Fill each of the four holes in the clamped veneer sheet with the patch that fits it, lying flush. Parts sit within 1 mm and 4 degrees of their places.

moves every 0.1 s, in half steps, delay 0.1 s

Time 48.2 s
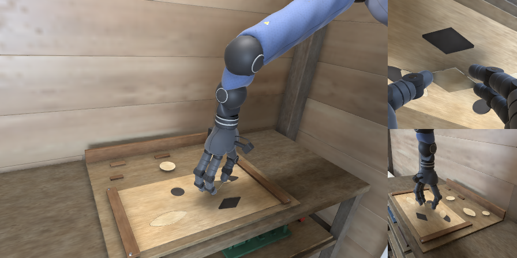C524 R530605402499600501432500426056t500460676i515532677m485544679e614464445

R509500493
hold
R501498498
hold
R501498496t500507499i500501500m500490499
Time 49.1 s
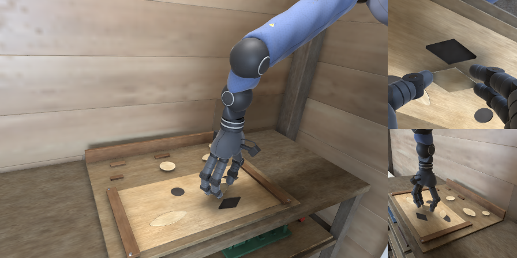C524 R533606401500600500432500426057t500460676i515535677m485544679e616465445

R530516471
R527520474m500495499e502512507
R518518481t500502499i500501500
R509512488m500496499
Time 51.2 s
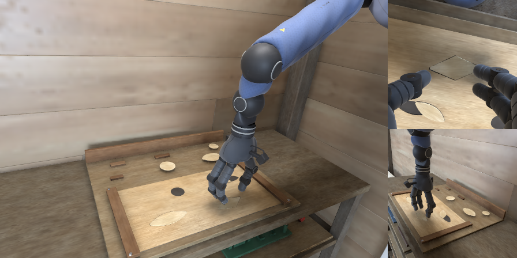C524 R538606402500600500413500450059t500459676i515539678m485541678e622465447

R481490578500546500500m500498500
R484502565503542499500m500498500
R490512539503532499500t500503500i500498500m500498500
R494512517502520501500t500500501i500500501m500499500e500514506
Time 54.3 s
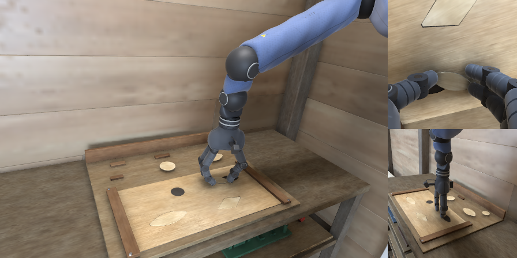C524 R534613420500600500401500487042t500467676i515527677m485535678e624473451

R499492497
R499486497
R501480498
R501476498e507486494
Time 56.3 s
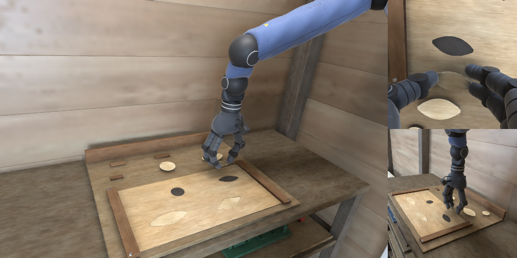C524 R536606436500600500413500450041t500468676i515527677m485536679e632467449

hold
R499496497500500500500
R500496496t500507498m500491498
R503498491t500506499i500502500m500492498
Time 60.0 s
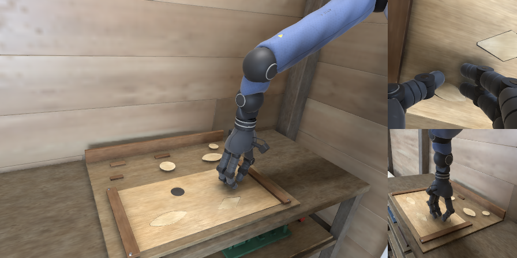C524 R545612419500600500425500434018t500479676i515519678m485520678e632468450

R497498503t500505499i500495499m500495499
R497498501t500499500i500499500m500501500
R497496501t500499501i500501501m500500501
R497496501i500503501
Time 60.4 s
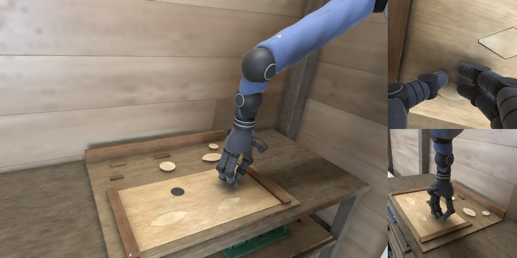C524 R545613420500600500425500434015t500481676i515517678m485519677e632469450

R497494501
R497490501t500495500i500505500m500504500
R496484505t500487500i500513500m500513500
R497480509t500483500i500517500m500517500
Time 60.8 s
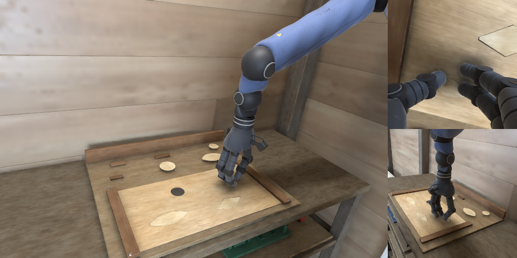C524 R544610422500600500425500434031t500472677i515525678m485526678e633468450

R494482515m500514500
R492488516
R493494512t500497500
R495496507
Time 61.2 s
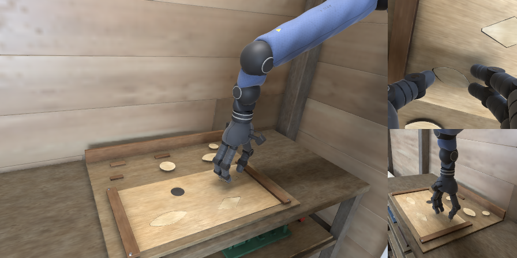C524 R543609425500600500425500434051t500462677i515536678m485536678e634467450

R497496503
hold
hold
hold
R500500496500508500500
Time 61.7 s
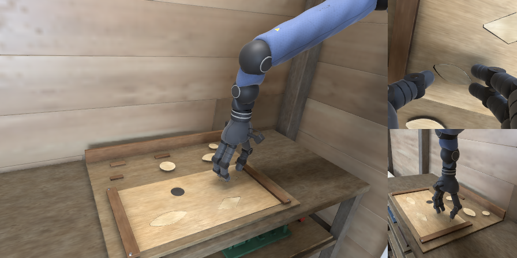C524 R543608425500600500425500434052t500462677i515536678m485536678e634467449

R498504493500516500500
R499510491500522500500e498510506
R499512491500522500500
R499510491502516501500
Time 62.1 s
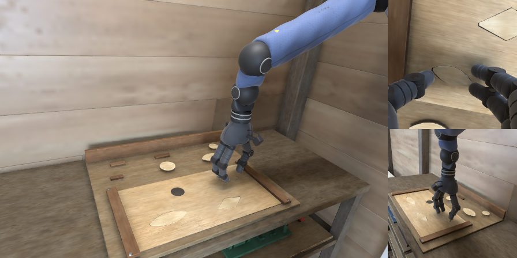C524 R543610425500600500417500444052t500462677i515536678m485536678e633469450

R500508494502510501500
R500504496
R499502497
hold
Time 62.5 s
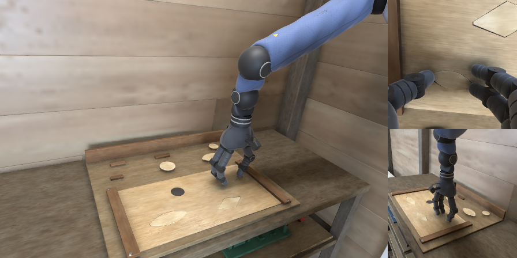C524 R543612424500600500414500450052t500462677i515536678m485536678e632470451

hold
hold
R501498498
R503498499
R503498499
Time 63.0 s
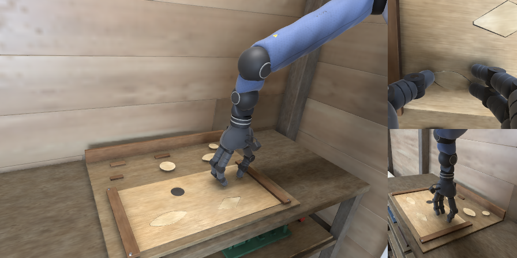C524 R543613424500600500414500450052t500462677i515536678m485536678e632470451

R503498499
R503498499
R503498499
hold
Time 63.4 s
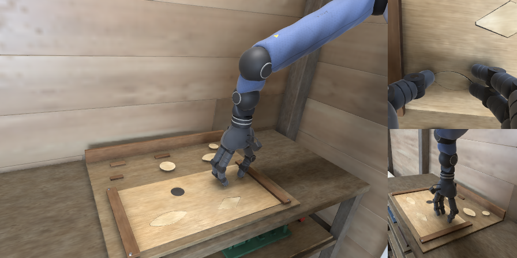C524 R544613424500600500414500450052t500462677i515536678m485536678e633470451

hold
hold
R500486500t500508500i500491500m500491500
R497474507t500512500i500488500m500488500
R493464531500502500500t500508500i500493500m500493500
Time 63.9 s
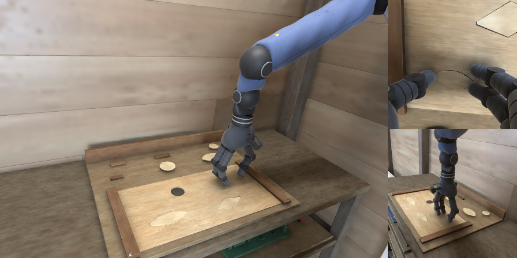C524 R544610425500600500414500449040t500468677i515530678m485530678e634469450

R488462555t500504499i500497499m500497499e517486496
R482466583500502500500t500503500i500497500m500497500e512488496
R478472599500504500500t500503499i500497499e505496498
R475480606t500506499i500494499m500495499e500510504
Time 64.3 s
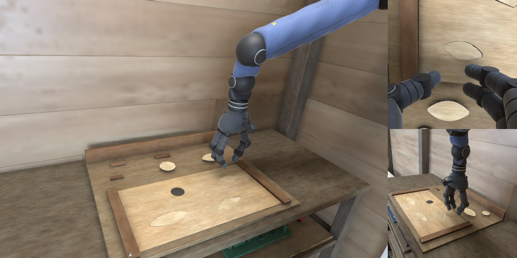C524 R540603442500600500413500451030t500473676i515526678m485526678e637466449

R477486607t500501500i500498500m500498500e500538517
R477494607503502499500t500502500i500498500m500498500e493544519
R478502605503504499500t500498501i500501501m500501501e481534512
R478506592t500499501e472522507
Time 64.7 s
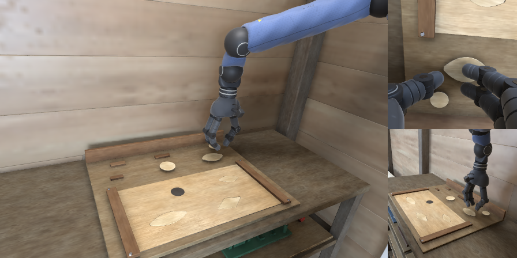C524 R535602466500600499412500453025t500476676i515523678m485523678e635473452

R483510575502502501500e472522507
R489514547e479518505
R495514526e485518505
R497506507
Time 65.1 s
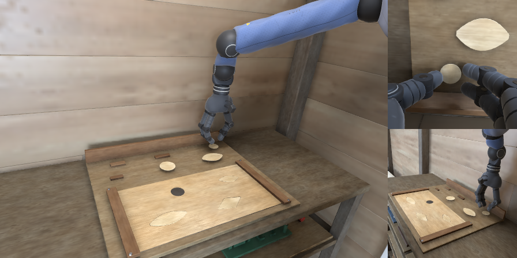C524 R533606478500600499411500454027t500475677i515524678m485524678e631476453

hold
R500498496
hold
hold
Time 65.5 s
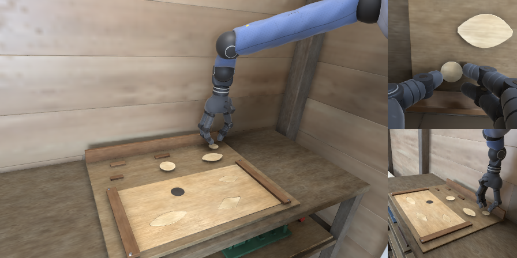C524 R533606478500600500411500454027t500475677i515524678m485524678e631476453

hold
R499506497
R498514499e498532512
R498520499e501542515
R500518500e501538513
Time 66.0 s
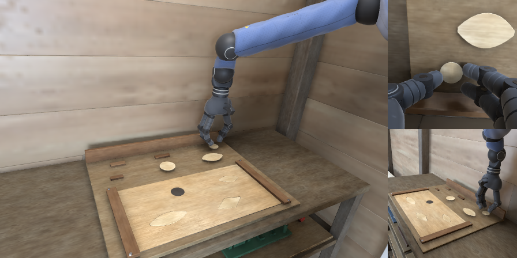C524 R532608478500600500411500454027t500475677i515524678m485524678e632480455

R499512497e497524507
R499504497e496516505
R500500496e495510502
hold
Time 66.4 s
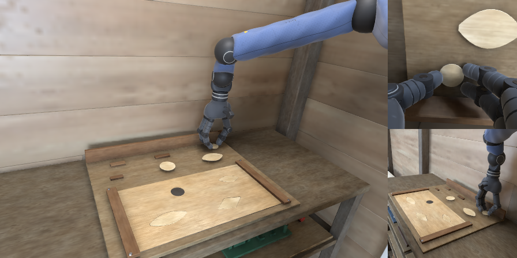C524 R532611478500600500411500454027t500475677i515524678m485524678e632483456

hold
Rt500505500i500495500m500495500
Rm500494500
Rt500505500i500494500
